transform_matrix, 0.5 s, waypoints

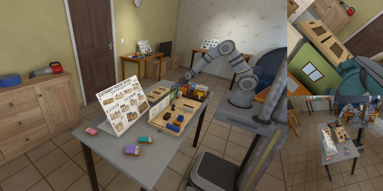R 545 4 74, 0 -1 -100, 100 -3 0, 18, tips 13 24 105, 21 55 105, 5 54 105. Base. Camera 112 1105 637, 51 -73 -46, -81 -58 2
matrix: 0.026 1.000 0.001 0.545 1.000 -0.026 -0.010 0.004 -0.010 0.001 -1.000 0.074; gripper: 0.018; thumb: 0.013 0.024 0.105; index: 0.021 0.055 0.105; middle: 0.005 0.054 0.105
base: 0.000 0.000 0.000

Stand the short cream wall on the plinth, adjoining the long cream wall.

matrix: 0.062 0.998 0.002 0.542 0.998 -0.062 -0.010 -0.001 -0.010 0.002 -1.000 0.138; thumb: 0.012 0.024 0.105; index: 0.020 0.056 0.105; middle: 0.005 0.056 0.105
